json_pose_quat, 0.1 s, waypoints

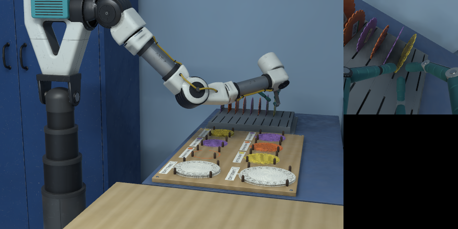R 569 -711 892, 79 1 -61, -1 -100 -2, 18, tips 0 -15 199, 14 8 199, -13 8 200. Base. Camera -1578 -878 1300, 94 27 -22, 28 -96 0
{"arm": {"position": [0.569, -0.711, 0.892], "rotation": [0.007, -0.897, 0.008, -0.442], "gripper": 0.018, "thumb": [0.000, -0.015, 0.199], "index": [0.014, 0.008, 0.199], "middle": [-0.013, 0.008, 0.200]}, "base": [0.000, 0.000, 0.000]}

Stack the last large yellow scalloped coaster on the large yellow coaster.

{"arm": {"position": [0.604, -0.717, 0.884], "rotation": [0.000, -0.896, 0.005, -0.444], "thumb": [0.000, -0.016, 0.199], "index": [0.013, 0.007, 0.200]}, "base": [0.000, 0.000, 0.001]}
